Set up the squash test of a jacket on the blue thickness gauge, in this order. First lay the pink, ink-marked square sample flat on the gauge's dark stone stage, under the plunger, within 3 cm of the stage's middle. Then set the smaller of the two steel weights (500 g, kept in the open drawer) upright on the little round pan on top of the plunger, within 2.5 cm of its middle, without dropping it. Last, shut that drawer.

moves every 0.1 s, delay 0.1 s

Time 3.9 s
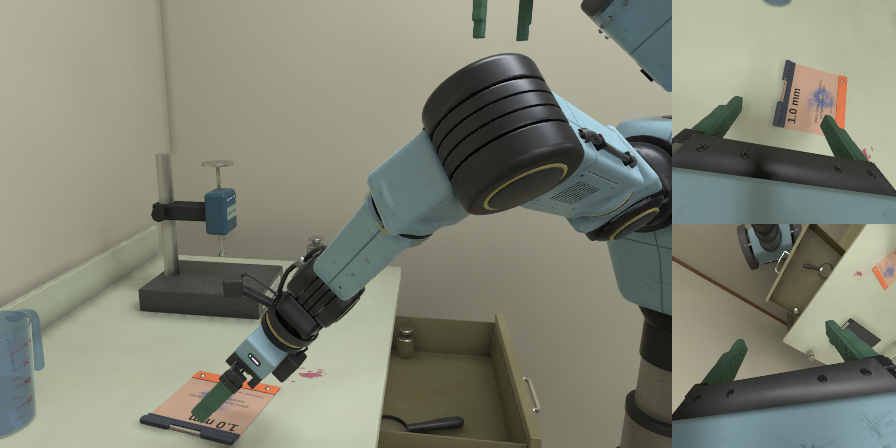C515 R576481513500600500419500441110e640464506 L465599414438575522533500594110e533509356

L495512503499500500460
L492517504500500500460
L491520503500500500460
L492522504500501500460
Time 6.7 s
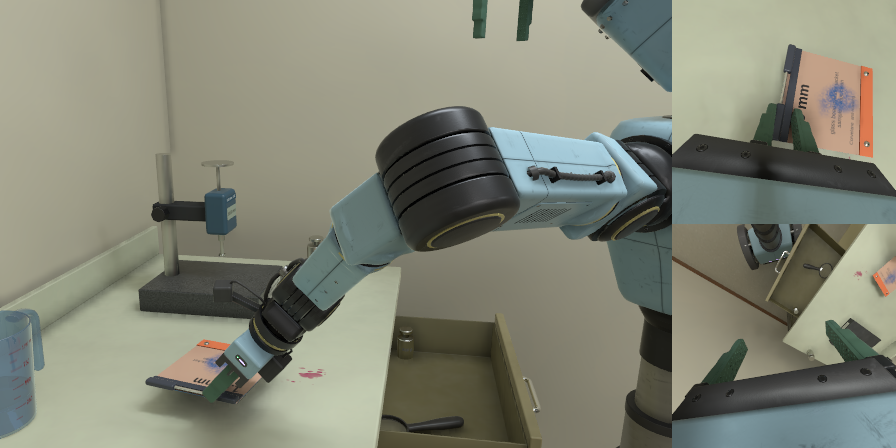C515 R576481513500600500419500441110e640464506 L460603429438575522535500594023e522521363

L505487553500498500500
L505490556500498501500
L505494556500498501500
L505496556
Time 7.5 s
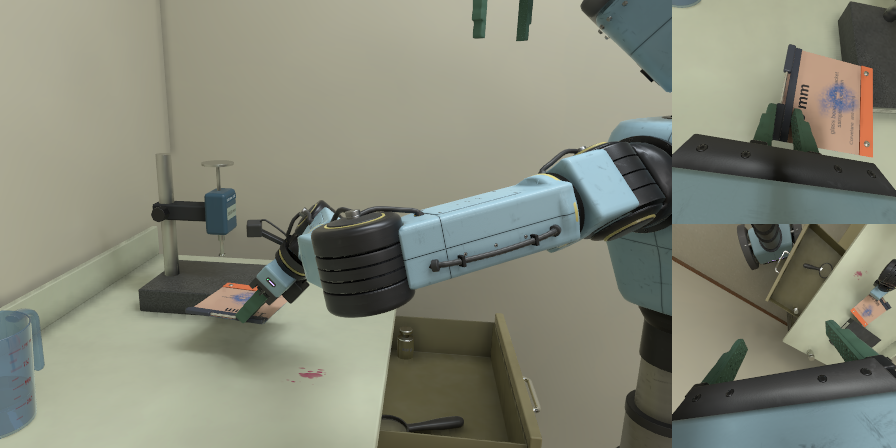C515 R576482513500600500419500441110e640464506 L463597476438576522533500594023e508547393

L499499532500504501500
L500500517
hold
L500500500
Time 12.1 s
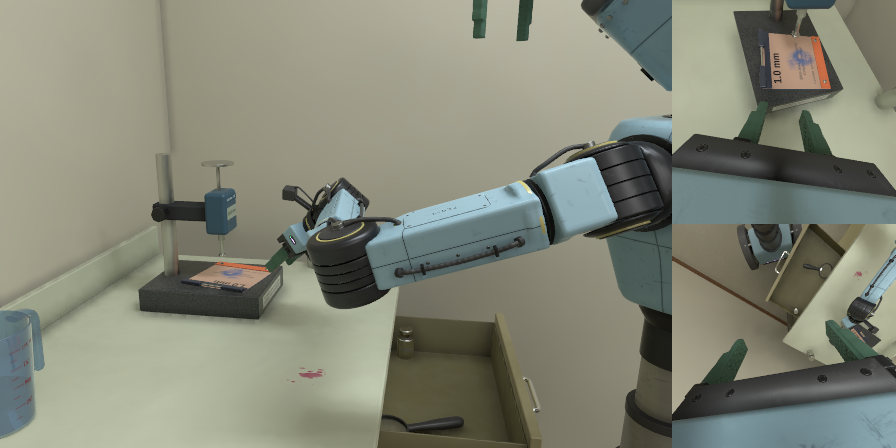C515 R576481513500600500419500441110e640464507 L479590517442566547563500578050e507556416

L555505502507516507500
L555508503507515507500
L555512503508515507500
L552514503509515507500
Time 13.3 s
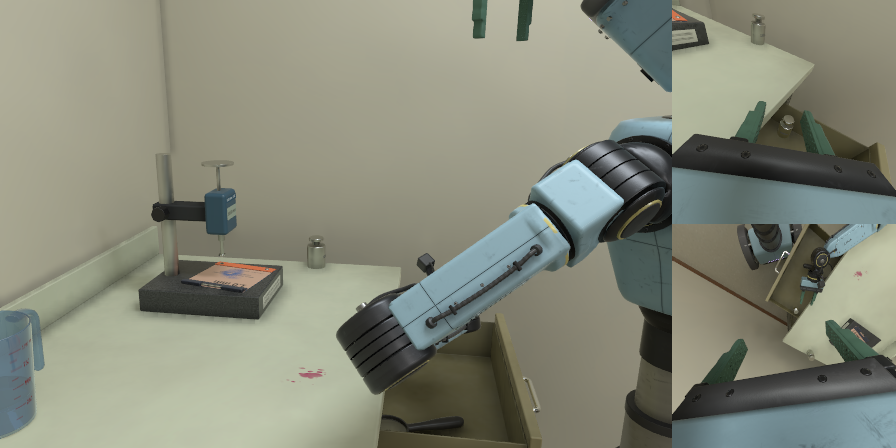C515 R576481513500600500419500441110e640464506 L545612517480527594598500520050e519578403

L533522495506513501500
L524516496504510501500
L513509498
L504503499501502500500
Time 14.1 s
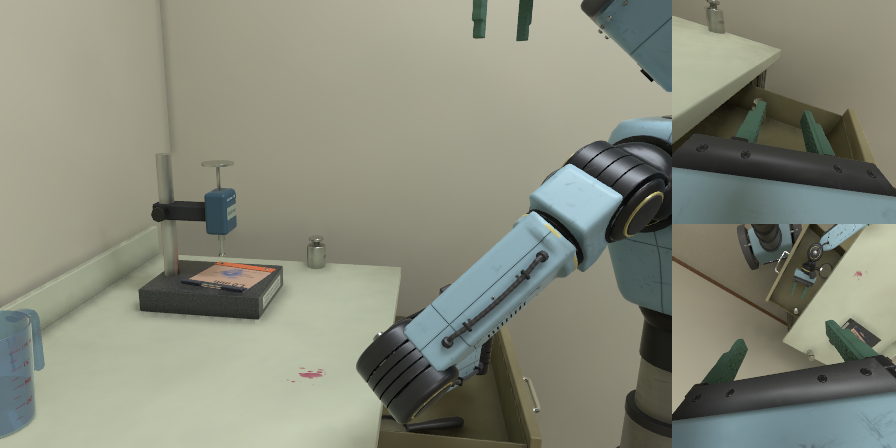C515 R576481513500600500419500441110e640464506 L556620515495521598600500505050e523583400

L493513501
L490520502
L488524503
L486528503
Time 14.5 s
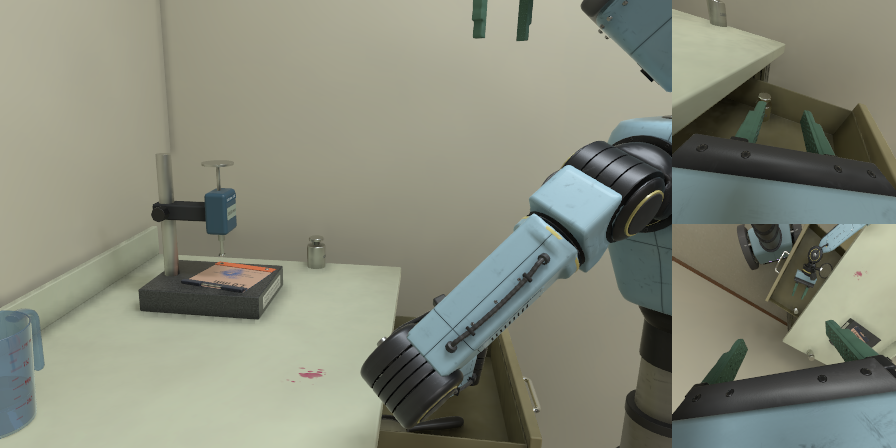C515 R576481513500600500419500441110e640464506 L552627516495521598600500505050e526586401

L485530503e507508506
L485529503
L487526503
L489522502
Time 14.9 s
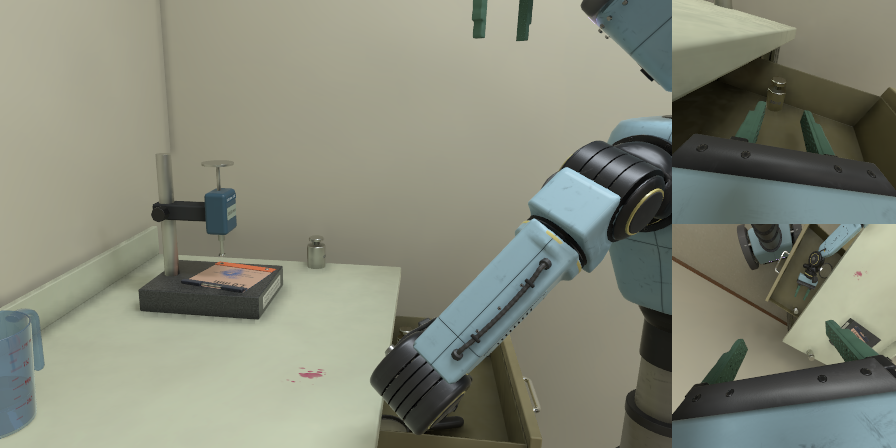C515 R576481513500600500419500441110e640464507 L546640518495521598600500505050e529589403

L492517502
L495509501500500500500
L498503500
hold
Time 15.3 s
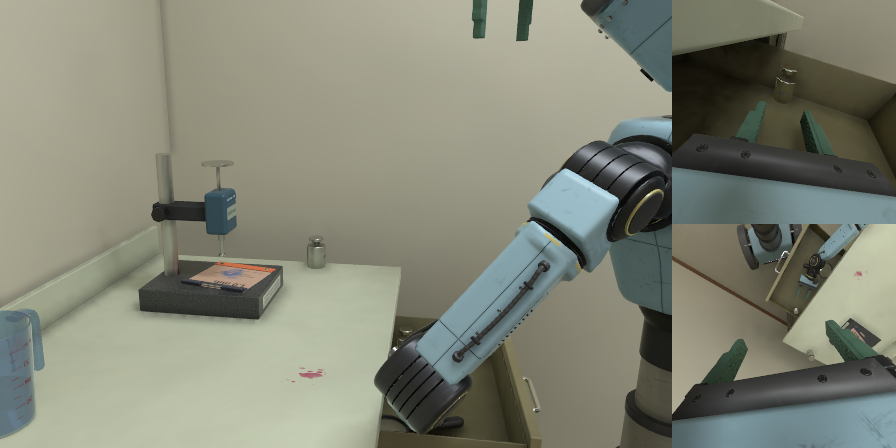C515 R576481513500600500419500441110e640464507 L543644518495521598600500505050e529590405

hold
L500500506
L500501513
L499501519
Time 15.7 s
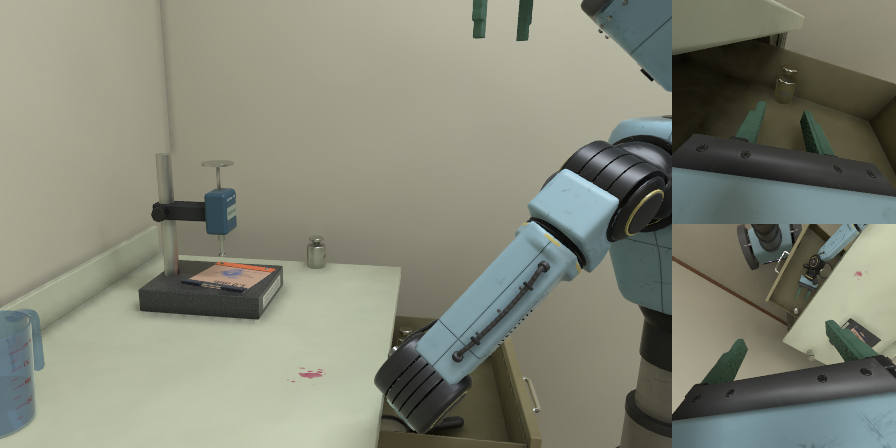C515 R576481513500600500419500441110e640464507 L543645521495521598600500505050e530591407

L498501522
L498501525
L499501526
L499501525
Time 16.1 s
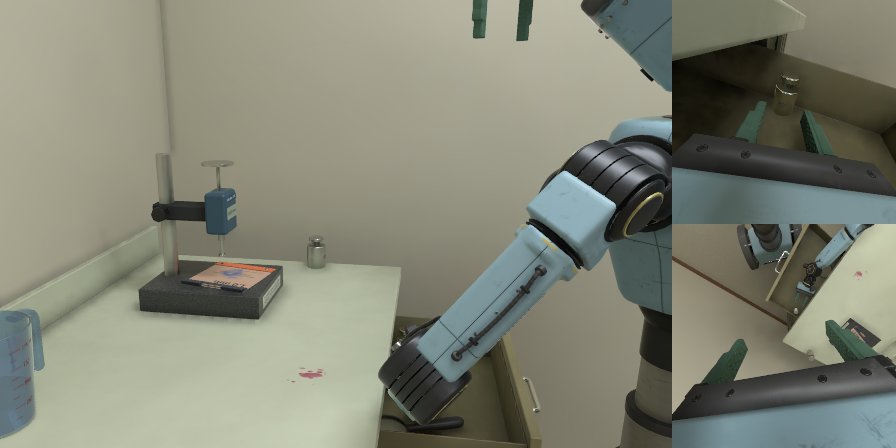C515 R576481513500600500419500441110e640464507 L543645531495521598600500505050e532593416

L499500523
L499501519
L499501516
L499501512
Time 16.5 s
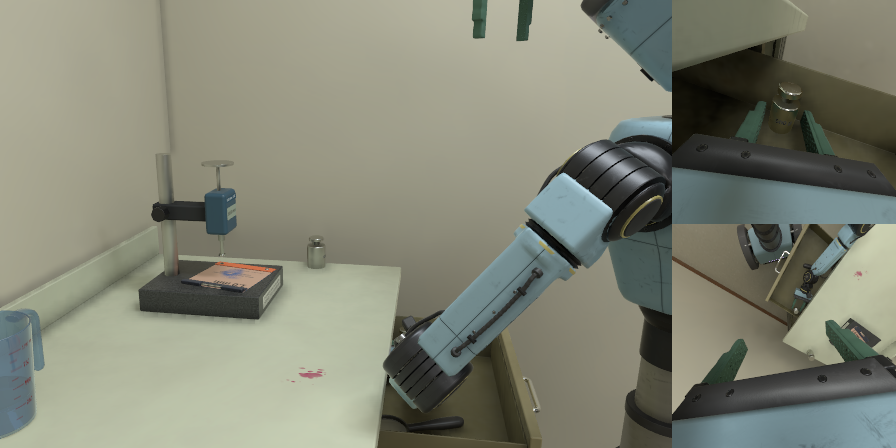C515 R576481513500600500419500441110e640464507 L542645539495521598600500505050e534594423

L499500509
L499500505
hold
hold
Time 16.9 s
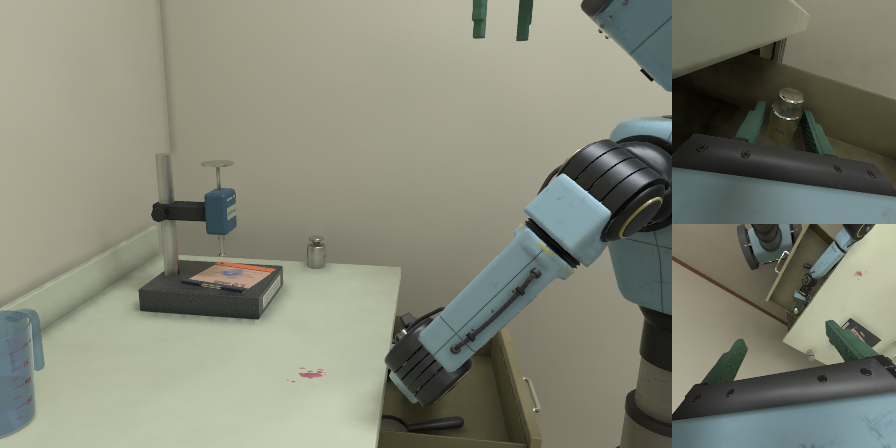C515 R576481513500600500419500441110e640464507 L542645542495521598600500505050e534594426

hold
L500500499500500500460
L500500500500500500460
L500500500500500500460
L500500500500500500490
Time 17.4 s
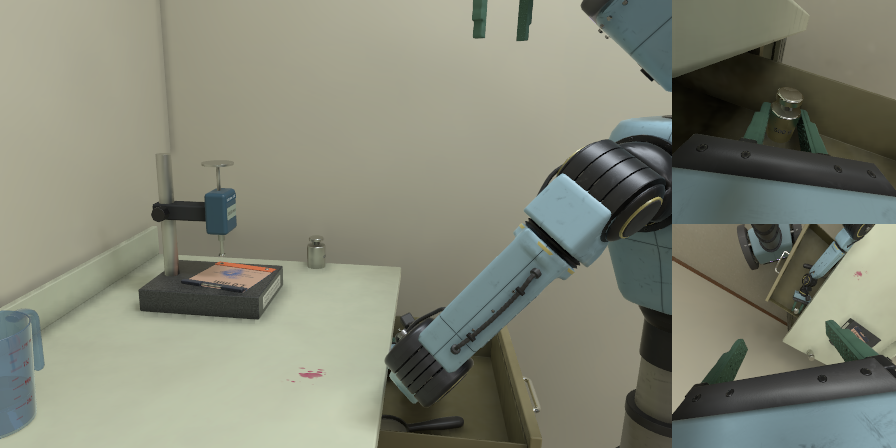C515 R576481513500600500419500441110e640464507 L542645542495521598600500505037e534594426

L500500500500500500490
L500500500500500500490
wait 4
L504497497
L508494494
L513489489
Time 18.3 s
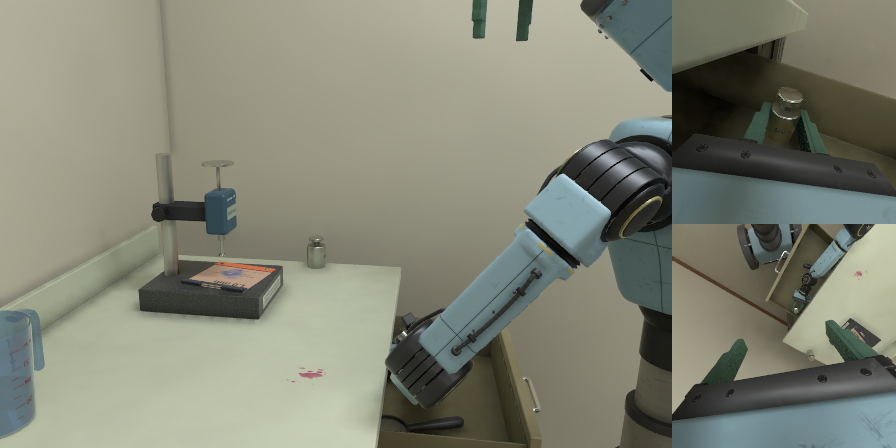C515 R576482513500600500419500441110e640464507 L544645541495522598600500505037e535595424

L516485484
L518482480
L516478478e490493479
L512471479
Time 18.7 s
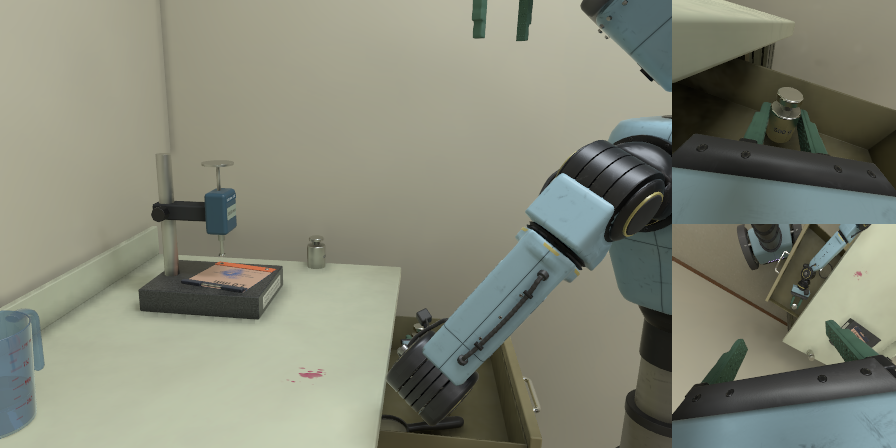C515 R576482513500600500419500441110e640464507 L551638532495521598600500506037e533594414

L506466481
L499461484501498500500
L492457485501495500500
L483453487501493500500
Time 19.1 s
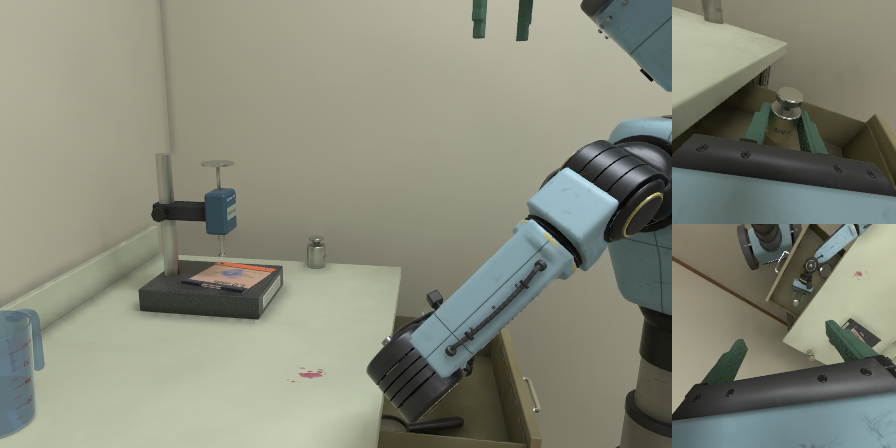C515 R576482513500600500419500441110e640464507 L551622525491521597600500509037e525586407

L476452490501491500500
L470452493501488500500
L466452495501487500500
L463453497501487501500
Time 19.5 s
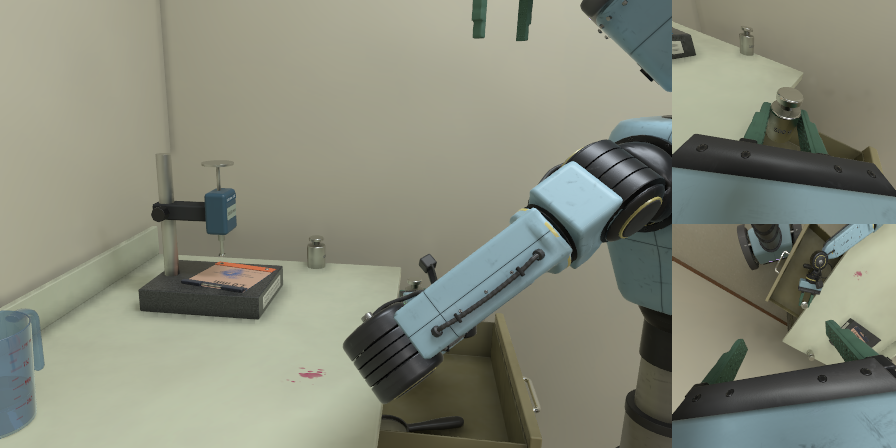C515 R576482513500600500419500441110e640464507 L539603521476522595597500525037e518577404

L461453499501486501500
L460455502501486500500
L460456503501486500500
L459457504501486500500e489481511
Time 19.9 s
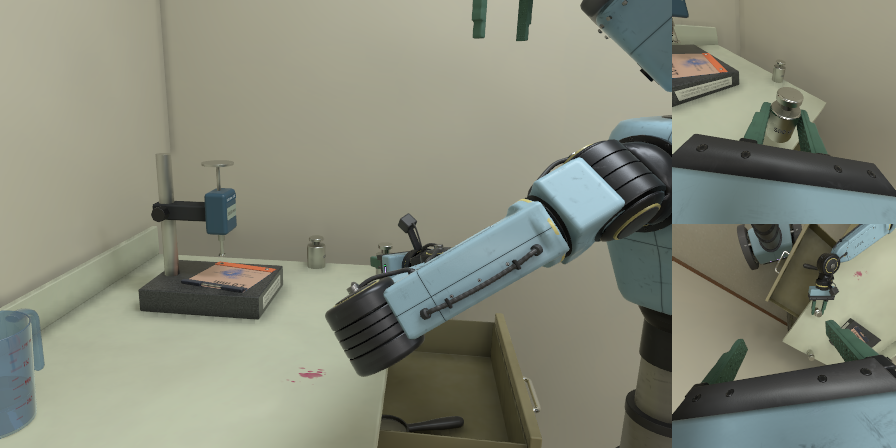C515 R576482513500600500419500441110e640464507 L522584521457521588590500544037e513569405

L459458505501486500500e490483513
L458458506501486501500e491484515
L460460506500487501500
L459460506500487500500
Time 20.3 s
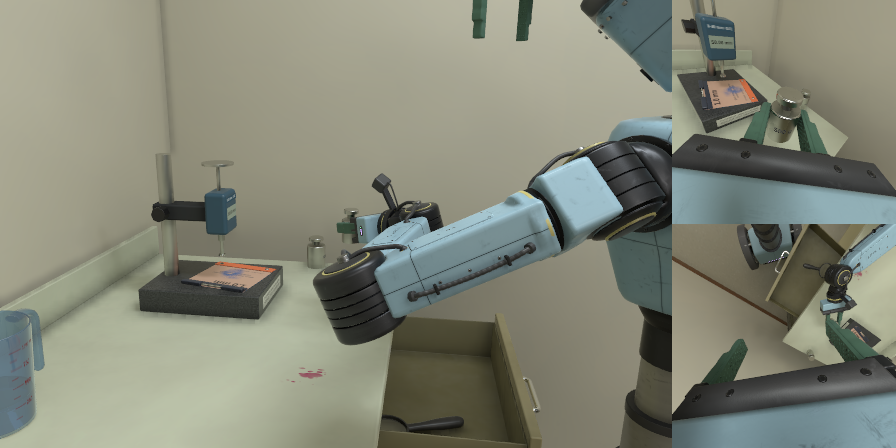C515 R576482513500600500419500441110e640464506 L504567523440521577579500561037e509561412

L459460506501486500500
L459460506501486500500
L460460506501486501500
L460459506500485501500
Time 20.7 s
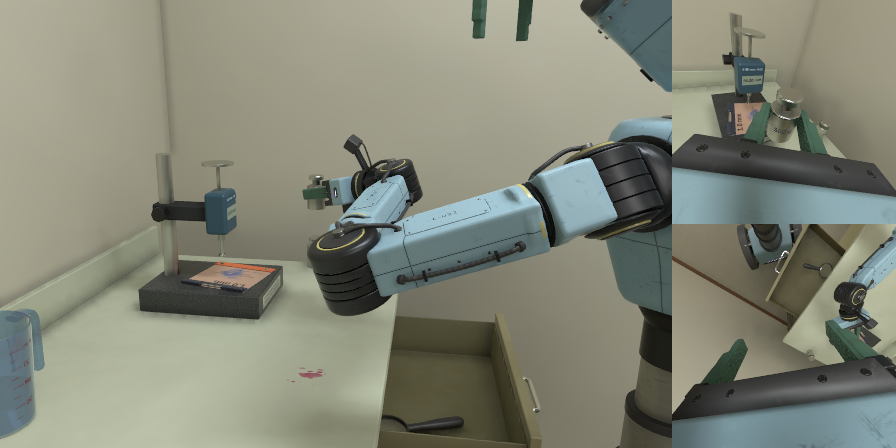C515 R576482513500600500419500441110e640464506 L486550526426521563565500576037e507556421

L461459506500485501500
L463460505501486500500
L466463503501487500500
L473469502500489501500
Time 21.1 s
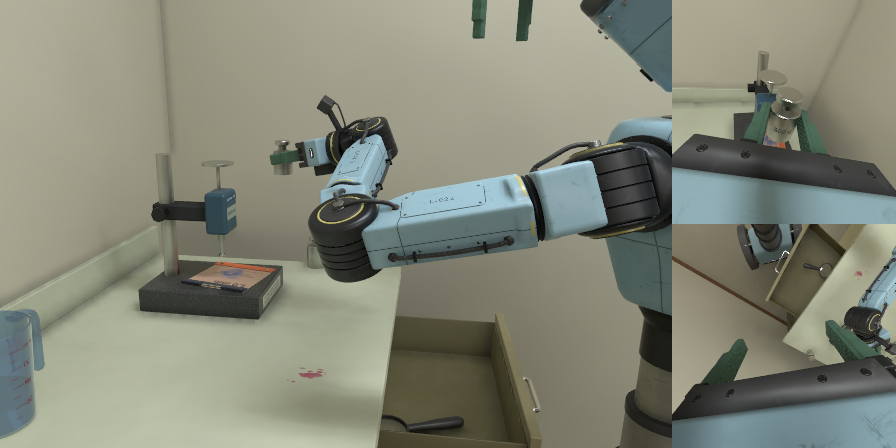C515 R576482513500600500419500441110e640464506 L470534528414522546548500588037e507548433

L480476502500492501500
L490486501501496501500
L497494500501498501500
hold
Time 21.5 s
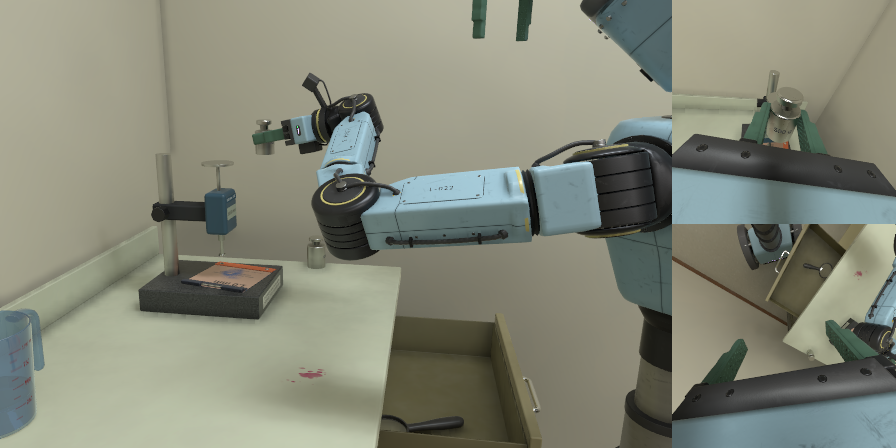C515 R576482513500600500419500441110e640464506 L464528529411521539540500592037e507545438

hold
L493500503
L485501505
L477502508
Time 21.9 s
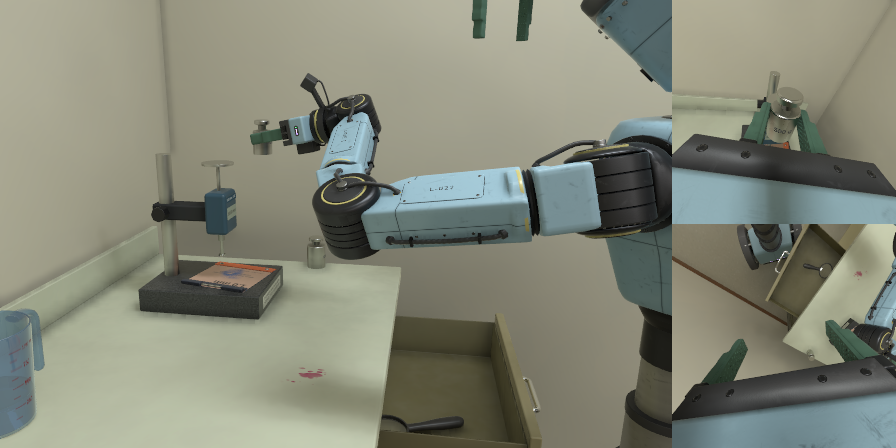C515 R576482513500600500419500441110e640464507 L461528530410521539540500592037e508545439

L473503510
L470503512
L468503512
L470504511
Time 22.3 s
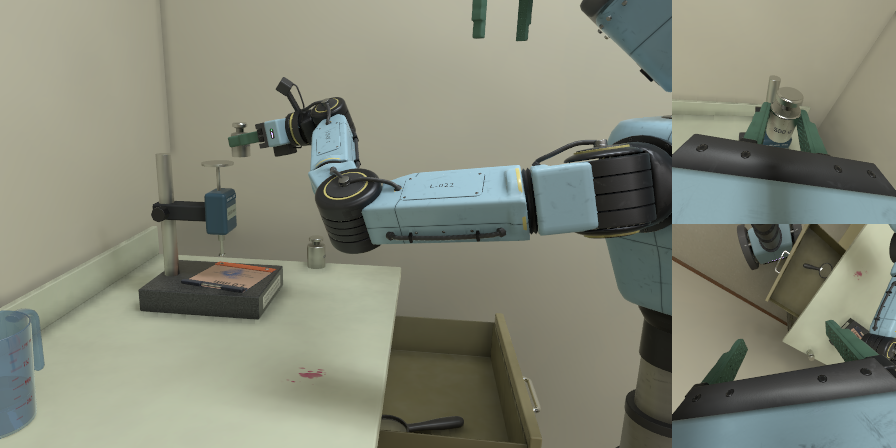C515 R576482513500600500419500441110e640464506 L448530535410521539540500592037e509543444

L474506509
L481508508
L486509505
L493512503
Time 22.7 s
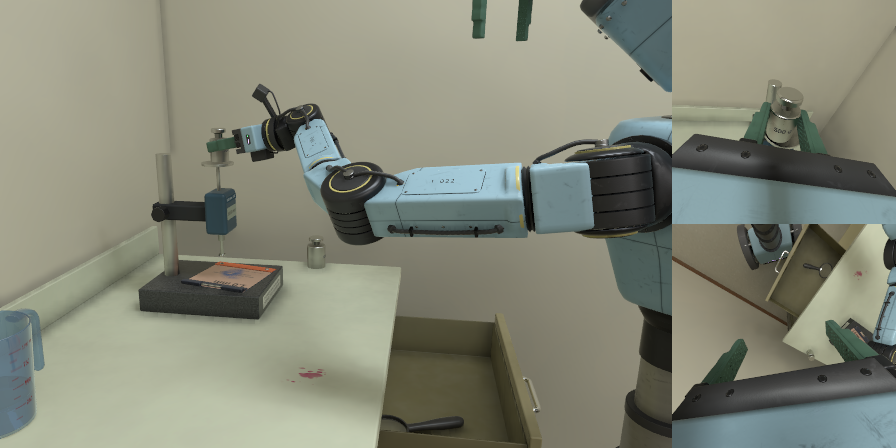C515 R576482513500600500419500441110e640464506 L438534538410521539540500592037e511542448

L498514501
L500517500
L500517500
L500517500
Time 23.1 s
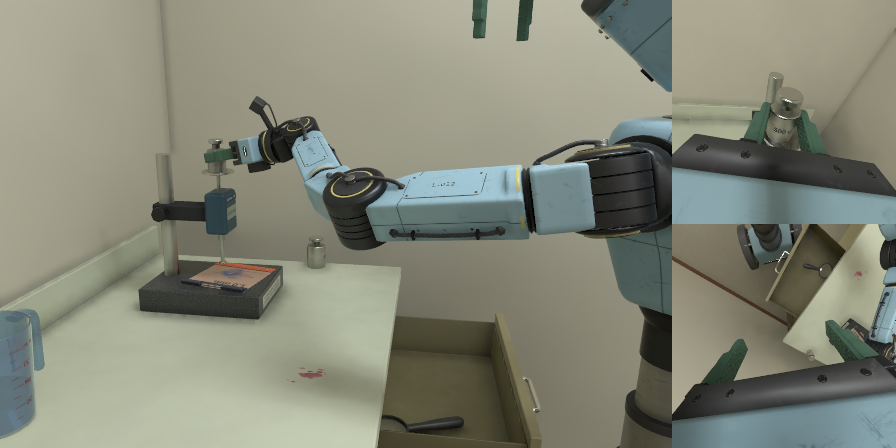C515 R576481513500600500419500441110e640464507 L438541538410521539540500592037e511545448

L500515500
L500513500
L500512500
L500509500
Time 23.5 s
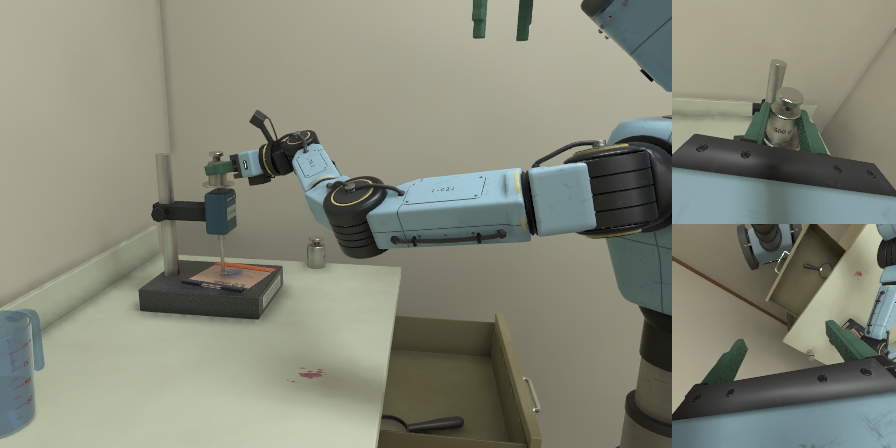C515 R576482513500600500419500441110e640464507 L438547538410521539540500592037e511548447

L500505500
L500505500
hold
hold
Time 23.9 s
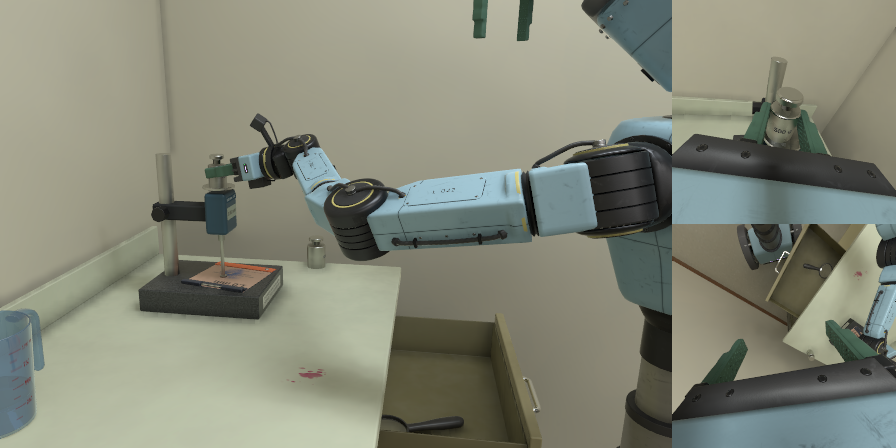C515 R576481513500600500419500441110e640464507 L438547538410520539540500592037e511548447

L500503500
L500501500499500499523
hold
L500500500
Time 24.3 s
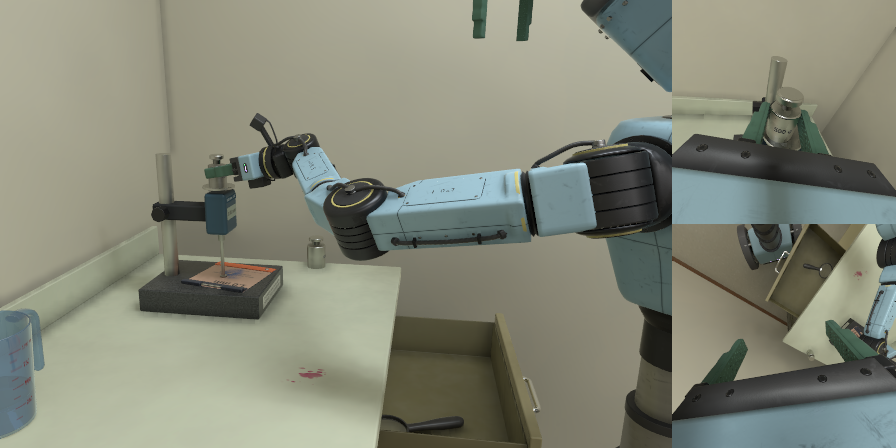C515 R576482513500600500419500441110e640464507 L438547538410521539540501592054e511548447

hold
hold
hold
L508498497500500500506
L517496492
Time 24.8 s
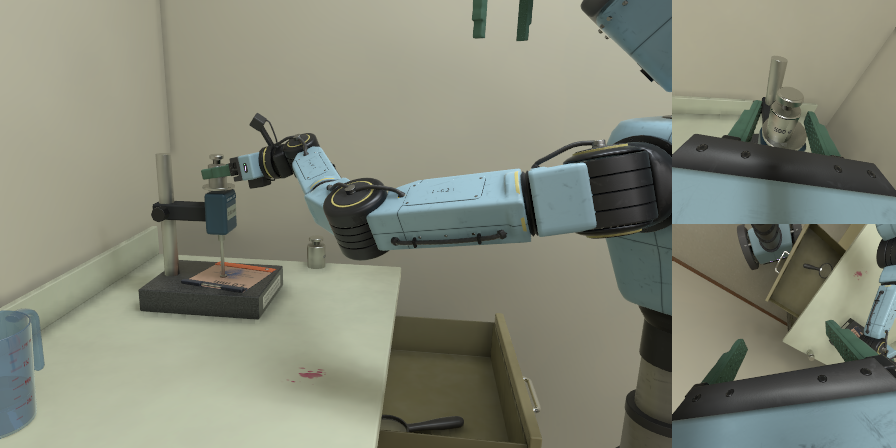C515 R576481513500600500419500441110e640464506 L438547538410521539540500592060e511548446

L526495488
L531495486500500499500
L537499485499501496500
L541505484497502493500
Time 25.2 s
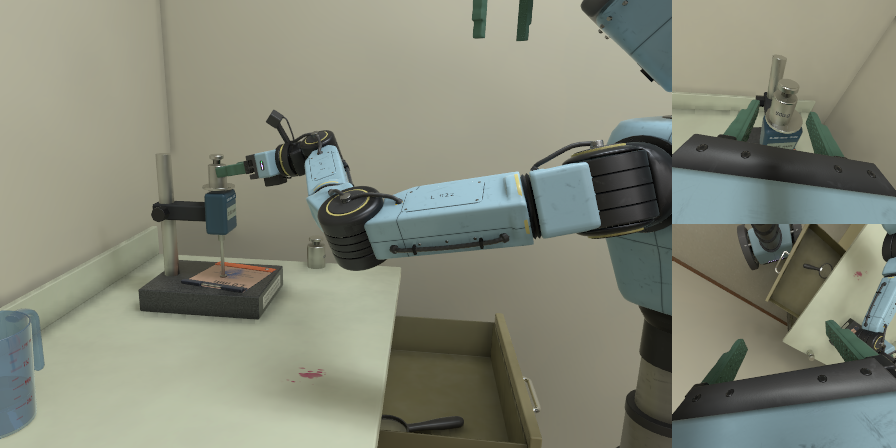C515 R576482513500600500419500441110e640464507 L450545533411522540541500591066e509551438

L544511484495503491500
L547516484494504488500
L549520485493503487500
L550521485493502487460
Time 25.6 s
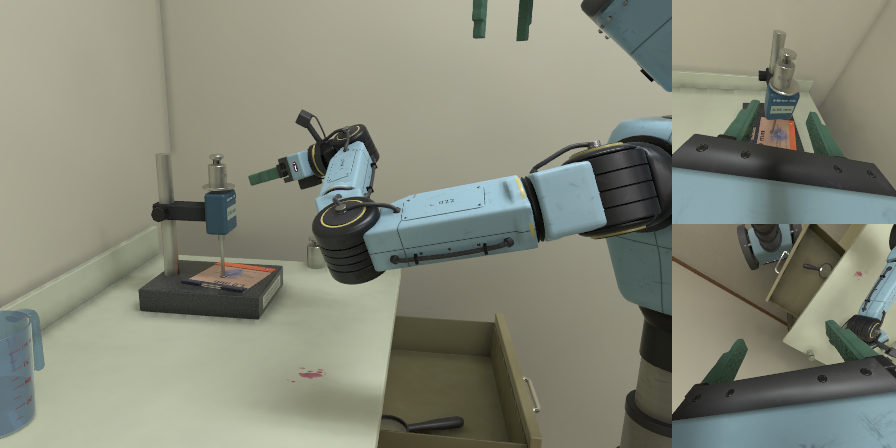C515 R576481513500600500419500441110e640464507 L469550526417537542545500589066e508553432

L552522486493501488460
L552523487494501488460
L552523488494500489462
L552523487494499489500
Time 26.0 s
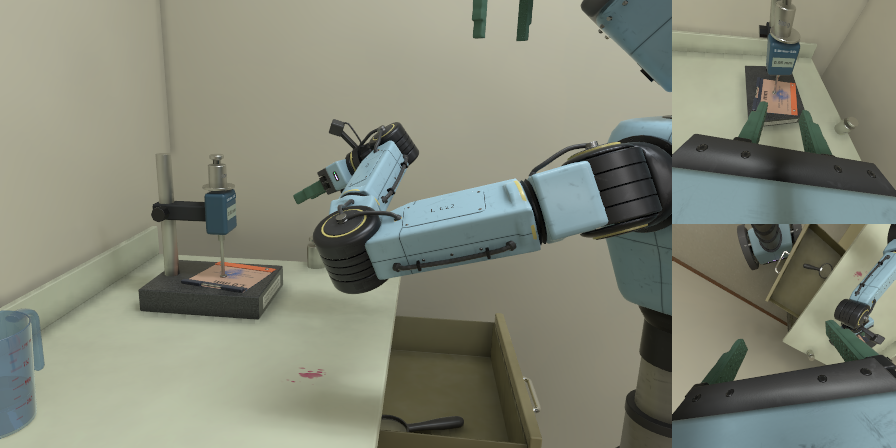C515 R576481513500600500419500441110e640464507 L491559520426554540547500588031e509557433

L552523488494498490500
L551523488495498490500e507507515
L552523489495498490500e498484513
L552523489495498491500e493463515
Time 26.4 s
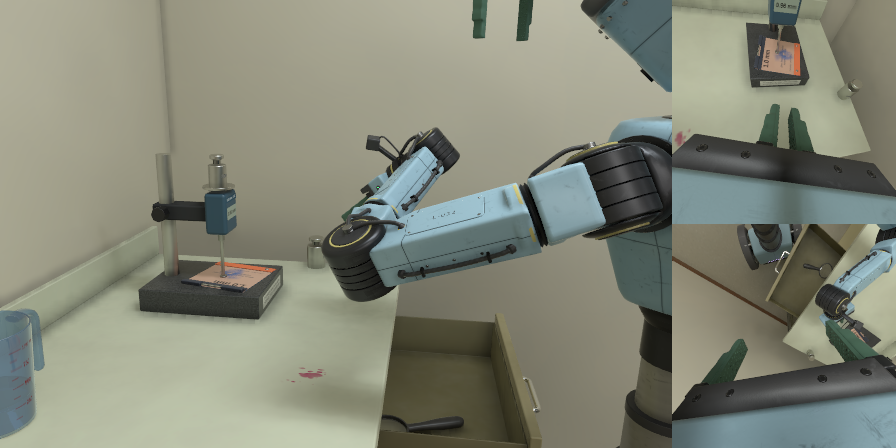C515 R576482513500600500419500441110e640464506 L513568515434567534545499589014e511557439

L551523488495497491500e495459519
L550524488496496490500e502469523
L551525488496496490500e508480527
L550525488496496491500e512488529
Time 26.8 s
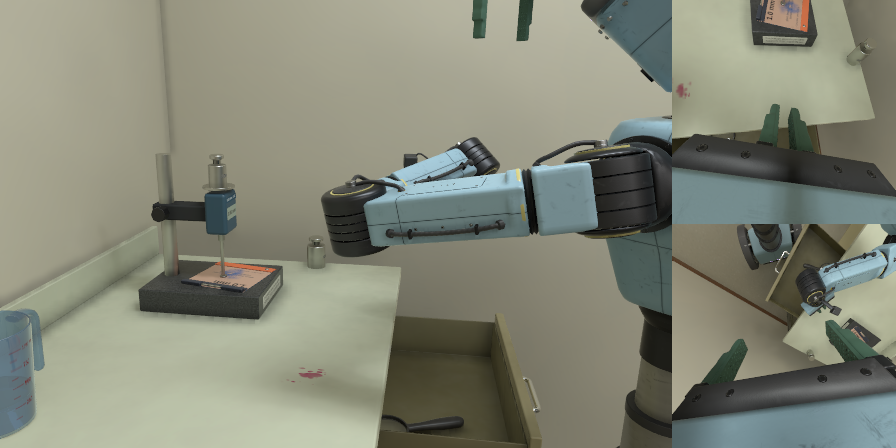C515 R576481513500600500419500441110e640464507 L535578510441577527541499591014e511544448

L550526489495496491500e515496530
L550526490496496491500e517497530
L549527490496495491500e518493530
L548528489497495490500e520490529
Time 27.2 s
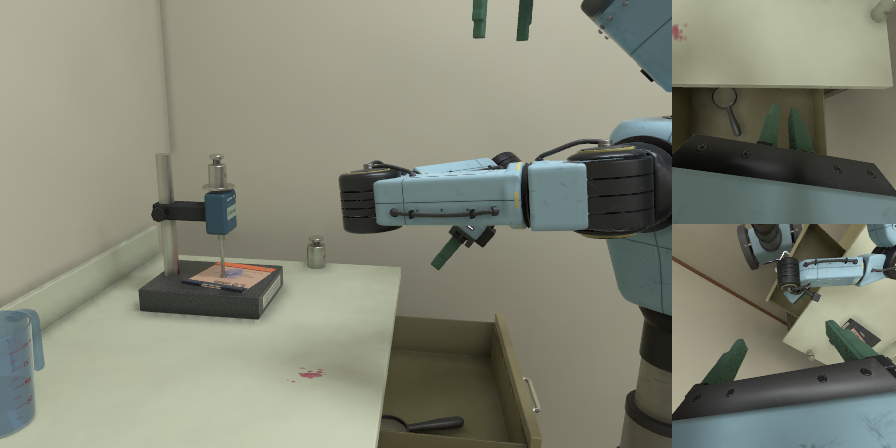C515 R576482513500600500419500441110e640464507 L556589505450585519535500594014e519542462

L548530489497495490500e523492529
L546531489497495490500e524494527
L545533489497494490500e524497525
L542535489497494489500e521510518
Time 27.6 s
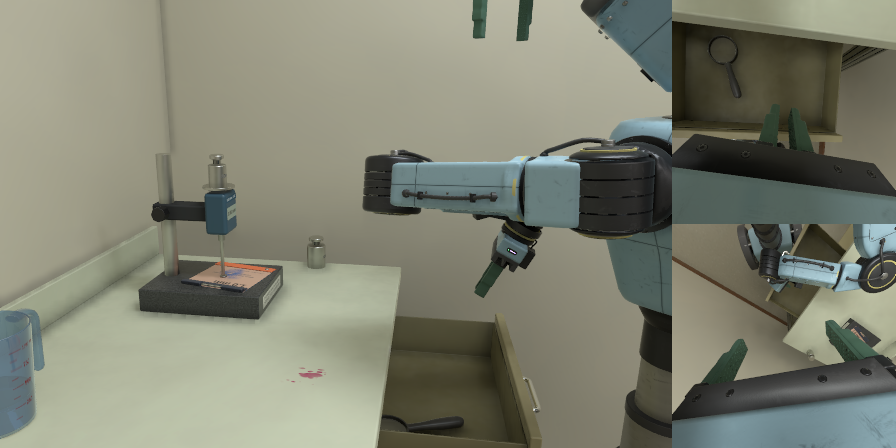C515 R576481513500600500419500441110e640464507 L577602501461591512528500596014e529539473

L540539489497494488500
L536541490497494487500
L529542490497494487500
L522541491498495487500
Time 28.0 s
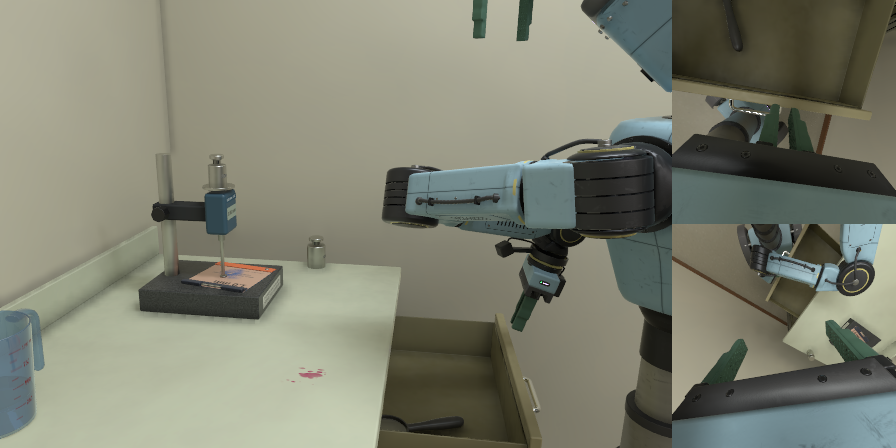C515 R576481513500600500419500441110e640464506 L593619496477597504519500598014e535552475

L514536493499496489500e497532484
L508528495499497492500e496526484
L503515497499499495500
L501505499500500498500
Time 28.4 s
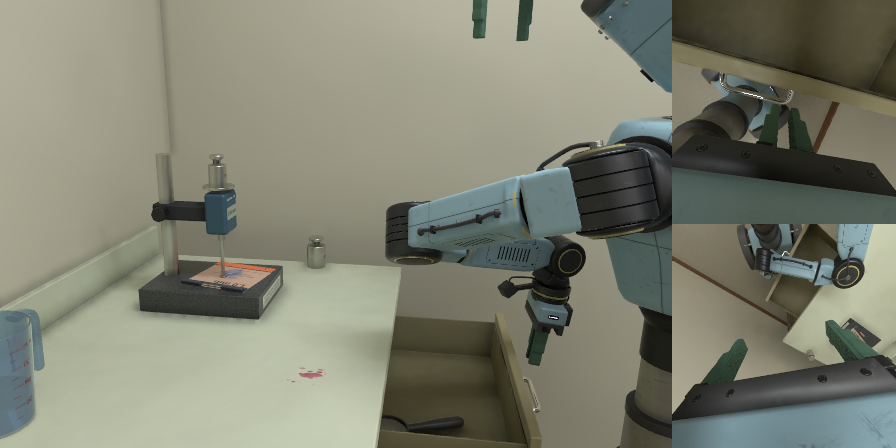C515 R576482513500600500419500441110e640464507 L599633493490600501513500599014e534562470

hold
hold
L493500501500500502500
L486500502500500504500
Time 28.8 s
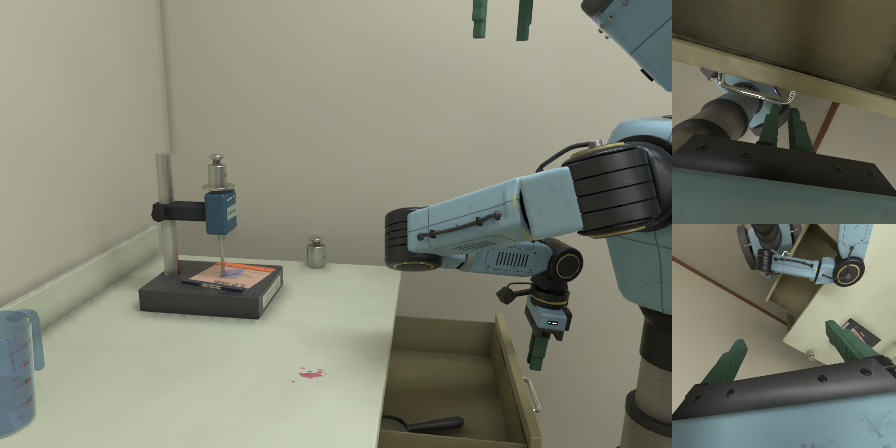C515 R576481513500600500419500441110e640464507 L598633493491600501513500599014e533562470

L480500503501500505500
L476500504501500506500
L472500504501499508500
L466500506501499510500
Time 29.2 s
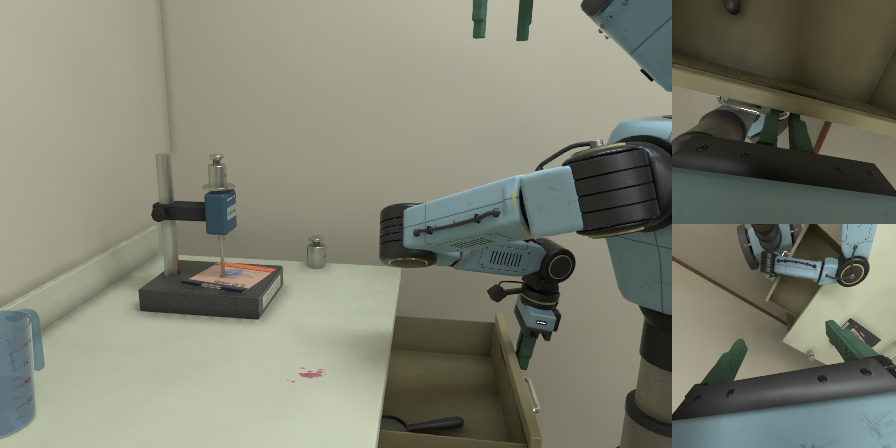C515 R576481513500600500419500441110e640464507 L590633494484599502513500599014e530560468

L463500506501500510500
L460500507502499511500
L458499507502499512500
L457499507502499512500
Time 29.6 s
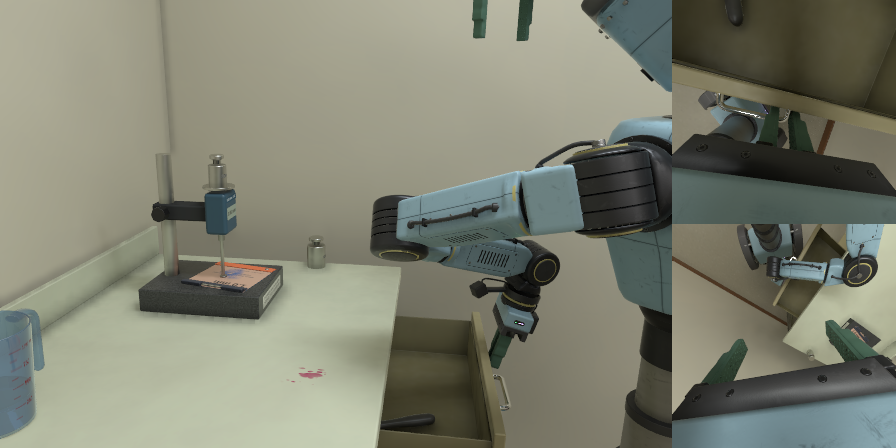C515 R576481513500600500419500441110e640464507 L575634497470595504513500599014e526556466

L456499507502499513500
L457499507501499513500
L457498507501500512500
L456498507502500512500
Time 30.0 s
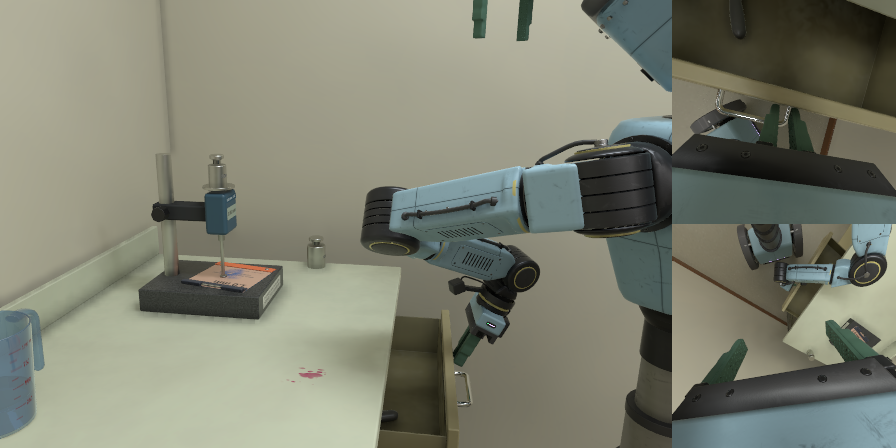C515 R576481513500600500419500441110e640464507 L558634499454589505512500599014e523552464

L457498507502499512500e494490497
L459498506502499512500
L464498506501499510500
L469499505501499507500
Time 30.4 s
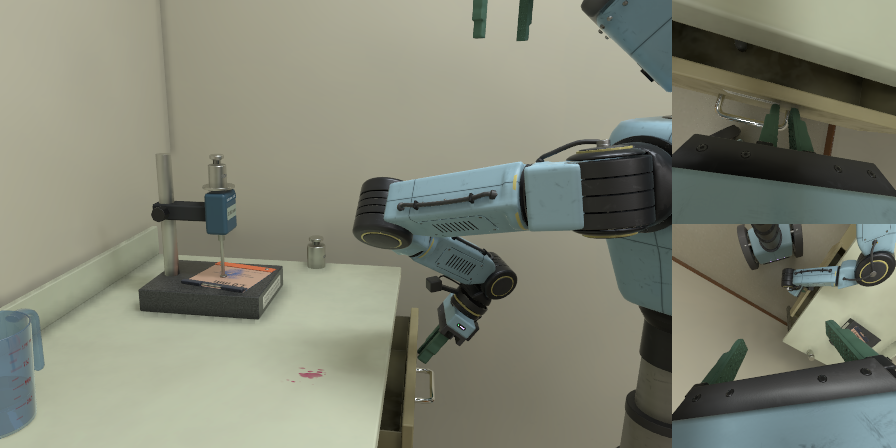C515 R576481513500600500419500441110e640464506 L541634502440580507512500599014e521549462

L474499504501500505500
L479499504
L484499503500500502500
L486499502
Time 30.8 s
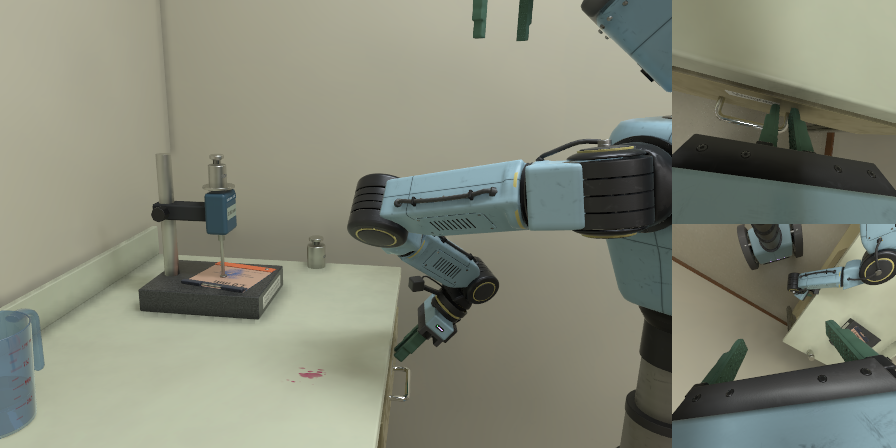C515 R576481513500600500419500441110e640464506 L532633503436577508512500599014e519548460

L489499502
L490499502
hold
hold
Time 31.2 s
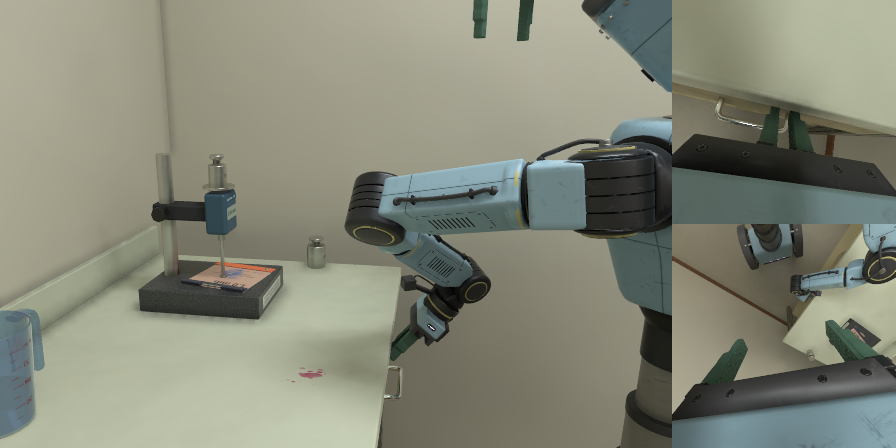C515 R576481513500600500419500441110e640464506 L530633504437577508513501599014e518547459

hold
L503496500
L516492498
L532490495
L539489493500499501540
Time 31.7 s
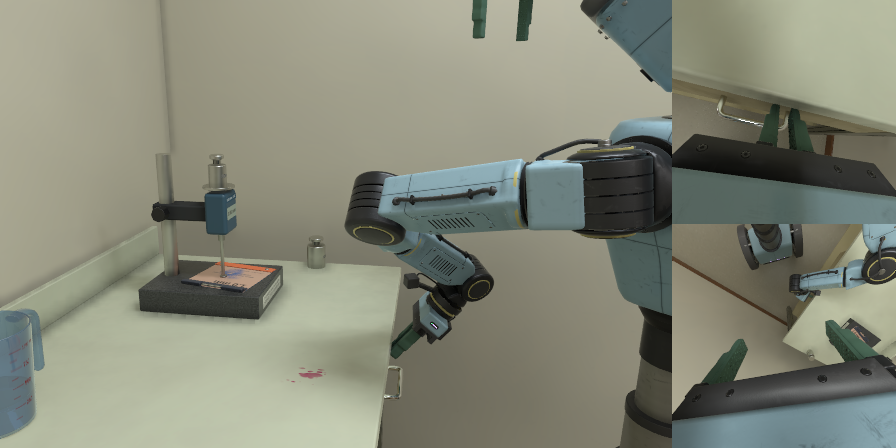C515 R576482513500600500419500441110e640464506 L534631503436576508512500599014e520548462

L537489495500500500540
L529492496500500500540
L516496497500500500540e508500509
L506499498500500500540
